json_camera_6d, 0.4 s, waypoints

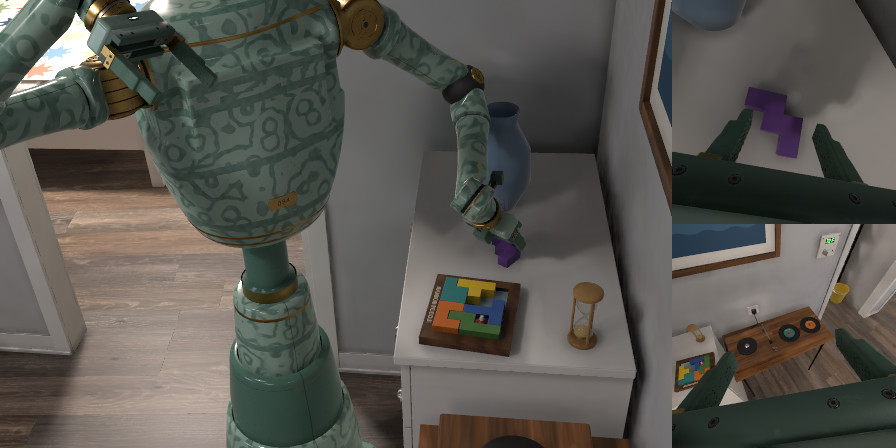R -209 -186 1095, 71 69 -15, -48 32 -82, 110. L 369 31 1784, 47 39 79, 72 35 -60, 68. Base. Camera 1118, -7 -82 -57
{"right": {"position": [-0.209, -0.186, 1.095], "rotation": [0.520, -0.650, -0.554, -0.477, 0.317, -0.820], "gripper": 0.110}, "left": {"position": [0.369, 0.031, 1.784], "rotation": [0.512, -0.852, 0.112, 0.716, 0.351, -0.603], "gripper": 0.068}, "base": [0.000, 0.000, 0.000]}

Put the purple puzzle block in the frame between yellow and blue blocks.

{"right": {"position": [-0.209, -0.186, 1.095], "rotation": [0.520, -0.650, -0.554, -0.477, 0.316, -0.820], "gripper": 0.110}, "left": {"position": [0.379, 0.045, 1.802], "rotation": [0.510, -0.852, 0.115, 0.719, 0.349, -0.602], "gripper": 0.068}, "base": [0.000, 0.000, 0.000]}
